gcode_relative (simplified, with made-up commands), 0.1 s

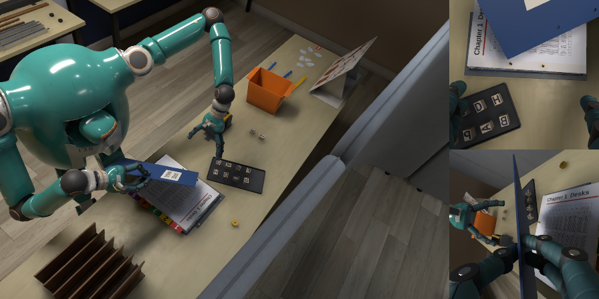R 355 62 231, 16 87 -47, 36 -49 -79, 0, tips 0 -9 144, 12 3 145, -12 5 145. L 331 343 174, 9 -36 -93, -97 -22 -1, 126, tips 0 75 145, 12 -74 147, -12 -74 147. Base. Camera 870 -216 1152, -38 49 -78, 65 75 15

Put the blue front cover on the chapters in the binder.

T1 G91 G1 X-5.5 Y-1.9 Z-12.4 A4.5 B3.0 C-2.4 S0.0
